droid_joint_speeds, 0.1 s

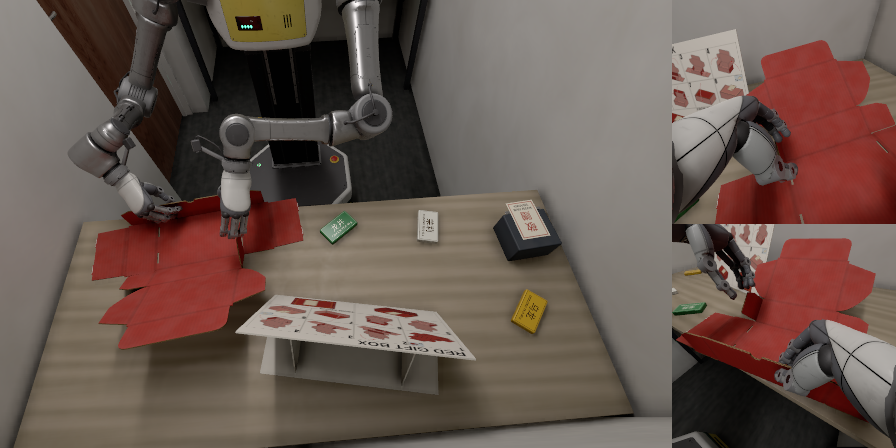R joints 5 33 4 116 64 -82 19, 525 -303 62, -20 53 -82, 97 22 -9, 0, tips 18 46 132, 23 60 134, 7 59 133, -11 59 131. L joints 55 14 -65 99 18 -84 102, 630 -136 132, 5 -38 -93, -98 -17 2, 43, tips 14 -21 134, 25 -80 136, 7 -80 135, -12 -81 132. Torso joints 731. Base. Camera 1085 110 899, -48 4 -88, 9 100 -1

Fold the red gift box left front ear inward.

[0.01, 0.01, 0.01, 0.01, 0.02, -0.01, 0.01, 1.00, 0.000, 0.000, 0.000, 0.000, 0.000, 0.000, 0.000, 0.000, 0.000, 0.000, 0.000, 0.000, -0.44, 0.44, -0.23, 0.92, -0.61, 0.02, 0.18, 0.58, 0.000, 0.000, 0.000, 0.000, 0.000, 0.000, 0.000, 0.000, 0.000, 0.000, 0.000, 0.000, -0.011, 0.000, 0.000, 0.00]
